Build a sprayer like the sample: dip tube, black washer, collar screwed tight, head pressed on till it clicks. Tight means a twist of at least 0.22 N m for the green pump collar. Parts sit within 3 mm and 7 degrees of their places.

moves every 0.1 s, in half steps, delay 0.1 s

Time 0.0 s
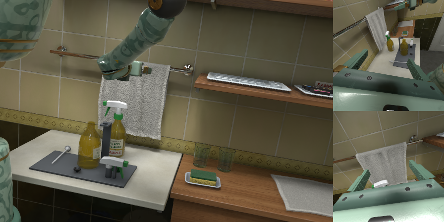C513 R474534540520513597598499480110e497479444 L360544539592531525510542410110e286502461

hold
B498499496
B494497485
B489494470
B483492456
B478490444
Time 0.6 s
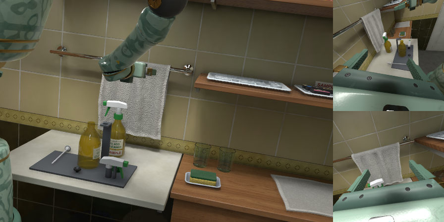C513 R483534528528513595596499472110e498479430 L369544536593531517503542409110e289502464

B475489436
B473488430
B472488428
B472488429
B474488434
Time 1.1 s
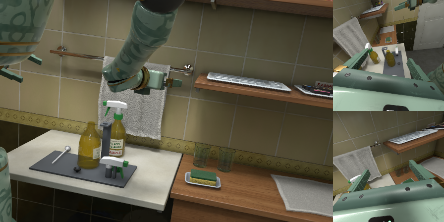C513 R504534484551513585586500449110e493479386 L396544521595532493479542412110e300502472

B477489441
B481491452
B486494465
B492496479
hold
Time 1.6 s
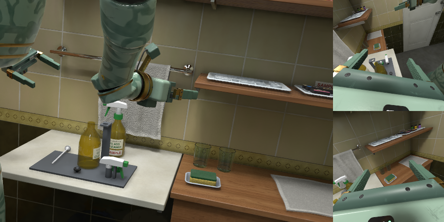C513 R511534454564513576576500436110e485479359 L411544508592532477465542416110e308502476

hold
hold
hold
hold
hold
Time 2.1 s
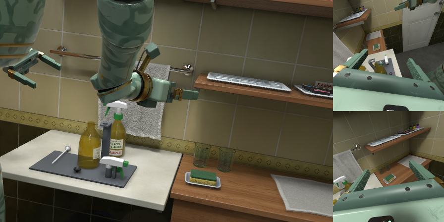C513 R511534455564513576576500435110e485479359 L411544509592531477465542416110e308502476

R500502500 L500504500
R500510502e500512500 L500512502e495508505
R500522502e500522500 L500520502e493518511
R500530500e500532500 L500528500e493526511
R500536498e500538500 L500536498e495534507
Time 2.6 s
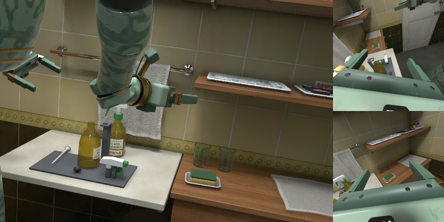C513 R511538455564513576576499435110e484483360 L411548509592531477465542416110e307506478

R500544498e498544500 L498546498e497538506
R500552500e496548504 L500552500e502540504
R500548500e498544504 L500546502e502540504
R500540500e500540500 L500540500e498538504
R500538500e500540500 L500538500e497538506
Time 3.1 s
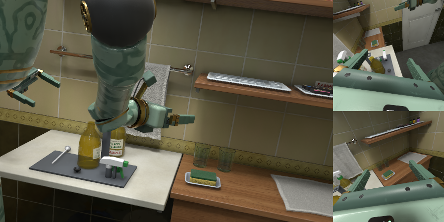C513 R511551455564513576576500435110e484495360 L411561509592531477465542416110e307516479

R498540500e500540500 L500540498e498538504
R500538500e502538500 L500538500e498538504
R500540500e500540500 L500540500e498538504
R500538500e500540500 L500538500e498538504
R500540500e500540500 L498542500e498540502
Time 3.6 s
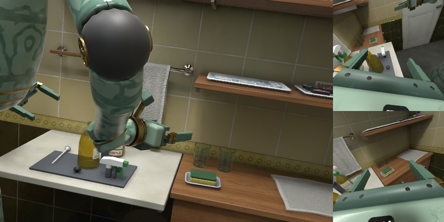C513 R511562455564513576576500435110e484506360 L411572508592532477465542416110e306527480

R500540500e500540500 L498540500e498540502
R500542500e500542500 L500542500e500540504
R500540500e500540500 L500538500e498540504
R500540500e500540500 L500540500e498540504
R500538500e502538500 L500538500e498540504
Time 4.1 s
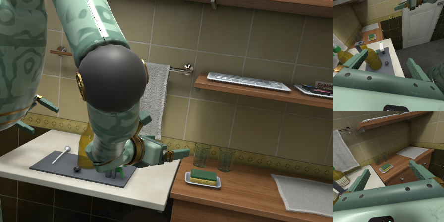C513 R511573455564513576576500435110e484517360 L411583509592532477465542416110e306538481

R500538500e502538500 L500540500e498540504
R498542500e500540500 L500542500e500540502
R498542500e500542500 L500542500e500540502
R500542500e500540500 L500542500e498540504
R500540500e502540500 L500540500e498540504
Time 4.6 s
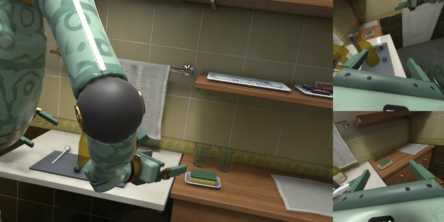C513 R511584455564513576576500435110e484528360 L411595508592531477465542416110e306549482

R500540500e502538500 L500540500e498540504
R500540500e502538500 L498540500e498540504
R500538500e502538500 L498538500e495538505
R500532500e502534498 L500532500e493536507
R500522500e504528496 L500522500e493530507
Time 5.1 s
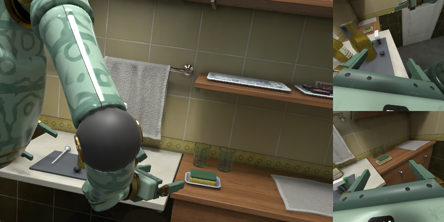C513 R511595455564513576576500435110e484539360 L411605508592532477465542416110e304559483

R500514500e502516498 L500514500e495518505
Le498506504
L500500500
hold
hold
L500500502500500500460
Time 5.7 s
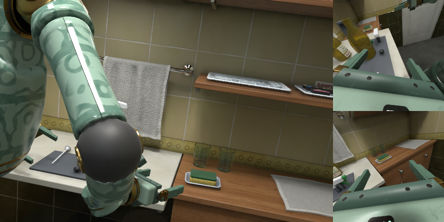C513 R511596455564513576576499435110e485541360 L411607509592532477465542416110e304562484

R498498504501494506500 L503498512500500500460
R495496507504488515500 L505498527502500502460
R495494511506482521500 L507500541515502510460
R494492513505478525500 L508502551528506519460
R492490515504476521500 L508504553537510528488
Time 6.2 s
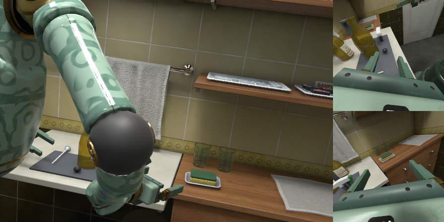C513 R510595457554517582582511444110e493534361 L412607515590538479462546420025e305560491

R490490517499474510500 L506504555540512533500
R488486519493466493500 L503506561550518540500
R488484521489458477500 L502508571557524549500
R488484521490454467500 L503508579558530555500
R485484522494454461500 L502510583556536559500
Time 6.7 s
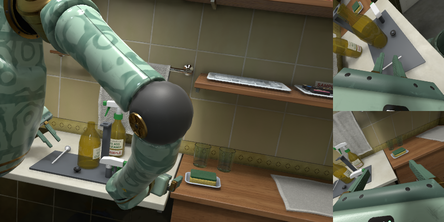C513 R507592462527521594596505471110e505523367 L413608532566575491431555453024e314552509

R483482522499454456500 L500510583551538560500
R483482522502456450500 L501508581545538560500
R486482520504460450500 L502510573536534555500
R486486518508466453500 L503512563525528545500
R488486517509470457500 L504516549515518528500
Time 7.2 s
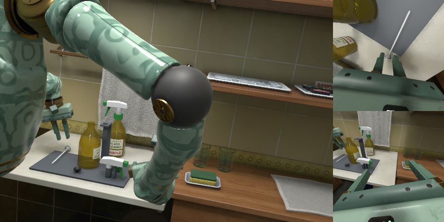C513 R503587468496516599592462510110e509520371 L414611554520597513402520499024e338545521

R488488515511476461500 L506520537507510513500
R491490511509482471500 L505522523
R493492507506488481500 L505518511
L502512502
hold
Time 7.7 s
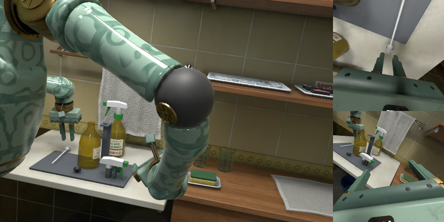C513 R501585471482512598575437521110e510521373 L415615562511598517401510507024e345544521

R500500500500500500500
hold
L500500500
hold
hold
L500512502
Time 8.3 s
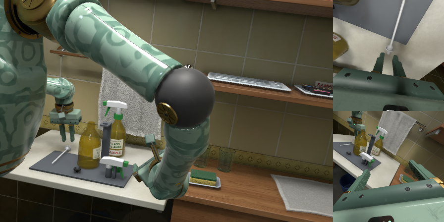C513 R501585471482512598575437521110e510521373 L415616562511598517401510507024e345544521

L502524504
L502534504498502500500
L503536506
L504528504
L502518502
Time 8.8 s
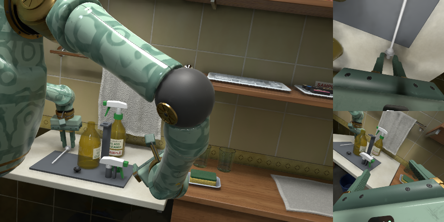C513 R501585471482512598575437521110e510521373 L416624563512598516401510507024e351545519

hold
hold
hold
L500500500502500500486
hold
hold
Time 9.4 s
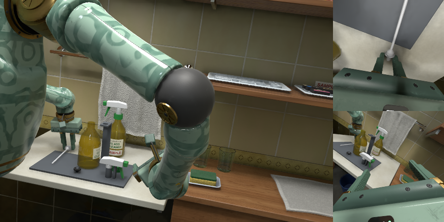C513 R501585471482512598575437521110e510521373 L416625563511598517401510507011e351546519

hold
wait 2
R496496502503496488500 L498494500
R493492507509490477500 L498486500
R488488515515482459500 L496470498
R486484518519474442500 L495454495
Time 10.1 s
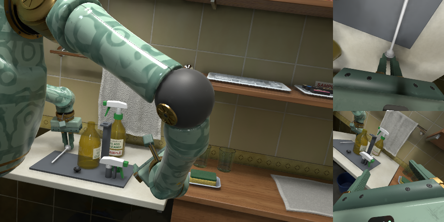C513 R500584472478510597565427522110e510522374 L416623563511598517401510508011e349545519

R483482522524472430500 L495444491498500500500
R483484526529472427500 L495440489
R483486524526476431500 L497440488498504498500
R483488522526478435500 L504442486497510494500
R481488524526476433500 L512440481494526481500
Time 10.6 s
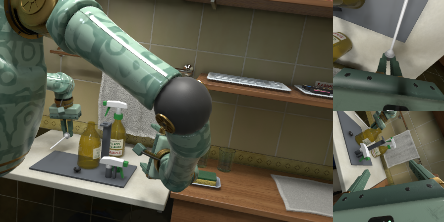C513 R495580479460508591503401510110e510526377 L415608560514598516401512510011e341542523

R483488526529476427500 L521436476493544471500
R480486530531474421500 L525430473494556461500
R478486532532472419500 L528426469497562453500
R478488532530468419500 L532422467502564446500
R476492531528466419500 L534420468509562441500
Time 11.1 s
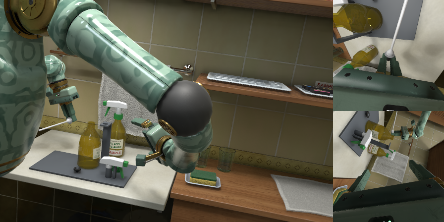C513 R490577487447517583438426475110e512527383 L421589553548588498424542550011e327541524

R478492534527464421500 L534420468518558436500
R478492534525460424500 L534420468522554432500
R476492531520456428500 L534418468526548429500
R476494531518454430500 L532418467531542427500
R476496533511454437500 L532420467535534428500
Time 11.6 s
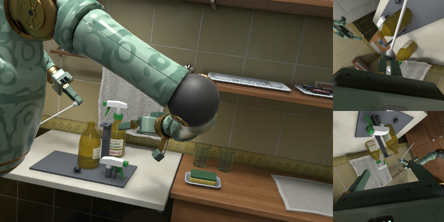C513 R483575496438541567424491436110e517524394 L430567544584549478491554584011e323548516

R478496534504458446500 L530420469535526428500
R478496534489468460500 L530422471534518430500
R476496533473480475500 L530426471532510433500
R478496534468488482500 L528430469529504439500
R478494532469492486500 L526436469524502448500
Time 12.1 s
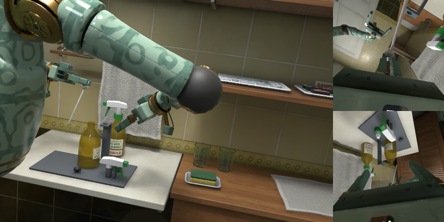C513 R477574505440568542449508414110e519523414 L438546536595500468532516594011e334560504

R478492532479496490500 L528448469514500467500
R476492533 L530462469
R479494528498500498500 L521486476502500498500
R486494520 L512510485
R493496511 L505514493
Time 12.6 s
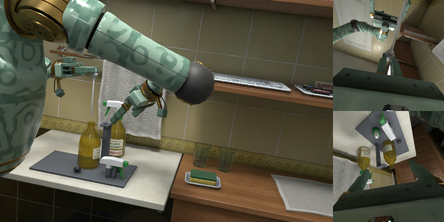C513 R471572514444577531452500412110e517523426 L445537529593485467533500594011e340562500

hold
hold
hold
hold
hold
